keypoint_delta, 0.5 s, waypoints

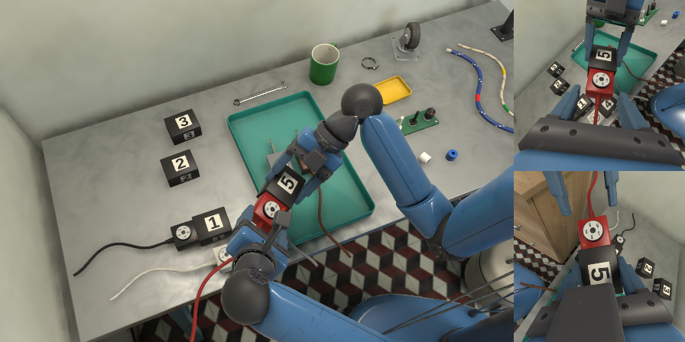R 54 813 405, -60 68 -41, -78 -40 48, 65. L 9 781 306, 11 67 73, 78 40 -49, 68. Camera 1033, 0 88 48, 100 0 0

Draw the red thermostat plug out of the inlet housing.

R501499500491496504507504495 L503522522
